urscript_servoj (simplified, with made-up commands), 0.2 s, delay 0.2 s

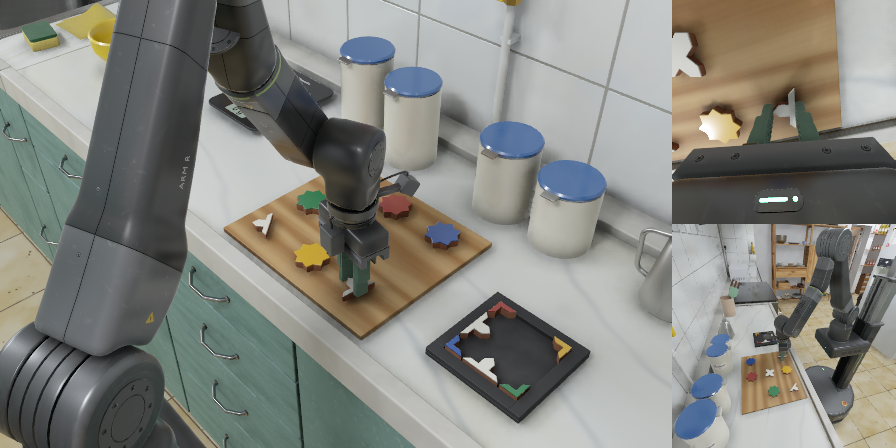R joints -22 44 100 0 36 30, 489 104 31, 0 0 -100, -14 -99 0, 28. Torso joints 481. Base. Camera -22 -480 773, 49 60 -63, 76 -65 -2
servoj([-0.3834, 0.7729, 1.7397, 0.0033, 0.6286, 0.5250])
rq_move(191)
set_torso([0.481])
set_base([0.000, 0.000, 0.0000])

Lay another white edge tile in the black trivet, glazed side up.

servoj([-0.3843, 0.7523, 1.7381, 0.0031, 0.6517, 0.5260])
rq_move(255)
set_base([0.000, 0.000, -0.0001])
